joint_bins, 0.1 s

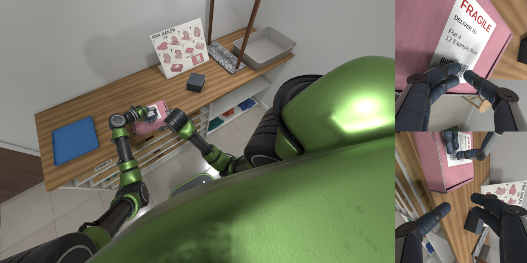R joints -26 -5 129 -8 -110 25, 507 -93 954, 83 -4 -56, 56 -3 83, 30, tips 0 -24 145, 12 22 147, -12 23 147. L joints -8 13 91 63 -68 114, 606 -11 889, 20 -49 -85, 31 -79 53, 4, tips 0 12 145, 12 -8 146, -12 -9 146. Torso joints 609. Base. Camera 85 -30 1593, 38 -21 -90, -48 -87 0

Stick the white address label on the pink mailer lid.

128 128 128 128 128 128 66 128 126 128 128 130 128 128 130 128 128 128 128 128 128 129 39 128 131 128 128 126 128 128 126 128 128 128 128 128
